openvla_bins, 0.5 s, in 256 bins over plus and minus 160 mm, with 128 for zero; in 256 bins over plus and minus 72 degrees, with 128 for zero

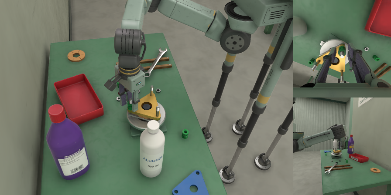R -53 18 945, -2 68 73, -65 -56 51, 33. Base. Camera 816, 2 -68 -73

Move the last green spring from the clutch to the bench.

128 128 128 128 128 128 32 128 128 128
